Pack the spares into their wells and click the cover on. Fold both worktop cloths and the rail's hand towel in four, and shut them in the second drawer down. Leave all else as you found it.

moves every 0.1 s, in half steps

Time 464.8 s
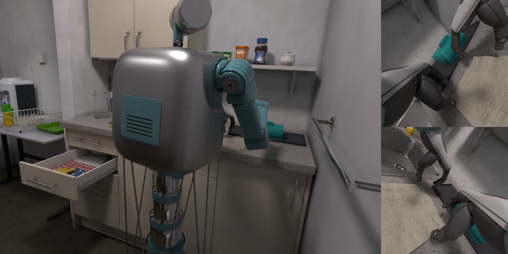C515 R581592575500599515495485599066t515506624i521588626m504588625e567570479 L557593597511599510420515441045t515483625i521423626m504423625e459552570

R463494459494464501500e534494470 L490490489499530504500
R463492459494462501500 L491490491496530503500
R463490461494462501500 L491492491496530503500
R461490462496462499500 L491490491497532505500
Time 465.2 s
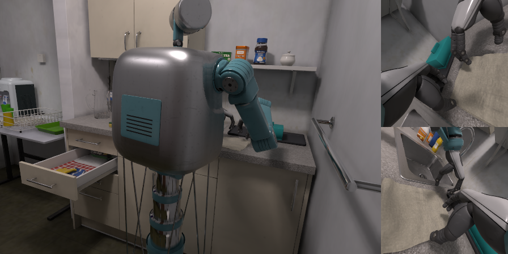C515 R573590566497599511468489594070t515504624i521589626m504589625e573569474 L555590595510599505409512460045t515483625i521423626m504423625e456549574

R462492464496462499500 L492490489499534504500
R460496466496462499500 L492494487497536505500
R455496473496462499500 L494496487497536505500
R452498479496464499500 L496498486499536504500
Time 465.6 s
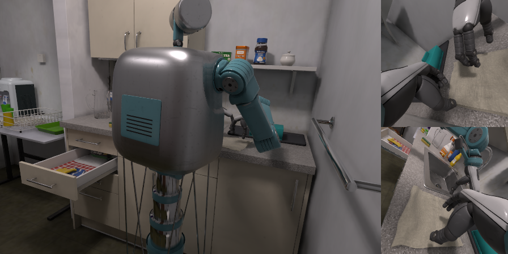C515 R564589559496600507443492582070t515504624i521589626m504589625e575569472 L553589592508600501401508485045t515483625i521423626m504423625e454545576

R451500484498464498500 L498500486499536504500
R447502484498462498500 L500502486499534504500
R445504487500462498500 L500502486498532502500
R445504487500462498500 L500502486498532502500
